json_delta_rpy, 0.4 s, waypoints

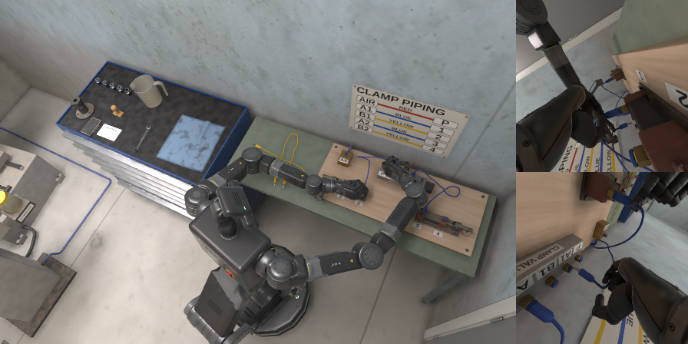R 732 -276 125, 90 31 -31, -36 92 -14, 12, tips 17 28 107, 17 66 108, 7 43 75, -10 41 66, -21 39 59. L 570 -231 99, 94 -31 -17, 29 95 -11, 0, tips 16 -42 108, 19 -55 109, 6 -45 63, -10 -43 56, -22 -42 51. Base. Camera -91 -534 1594, 25 42 -87, 66 -73 -16

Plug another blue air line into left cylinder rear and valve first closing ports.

{"right": {"position": {"x": 1.5, "y": 0.2, "z": 1.4}, "rotation": {"roll": 0.1, "pitch": 0.1, "yaw": 0.0}, "thumb": {"thumb_x": 0.0, "thumb_y": 0.1, "thumb_z": 0.0}, "index": {"index_x": 0.0, "index_y": 0.1, "index_z": 0.0}, "middle": {"middle_x": 0.0, "middle_y": 0.0, "middle_z": 0.1}, "ring": {"ring_x": 0.0, "ring_y": 0.1, "ring_z": -0.5}, "little": {"little_x": 0.2, "little_y": 0.0, "little_z": 0.0}}, "left": {"position": {"x": -0.4, "y": 0.1, "z": -16.1}, "rotation": {"roll": 0.5, "pitch": 0.9, "yaw": 0.1}, "thumb": {"thumb_x": 5.3, "thumb_y": -22.2, "thumb_z": -18.0}, "index": {"index_x": 5.1, "index_y": 22.1, "index_z": -17.4}, "middle": {"middle_x": 0.0, "middle_y": 0.0, "middle_z": -0.1}, "ring": {"ring_x": -0.6, "ring_y": 0.2, "ring_z": -0.1}, "little": {"little_x": 0.3, "little_y": 0.1, "little_z": 0.4}}}
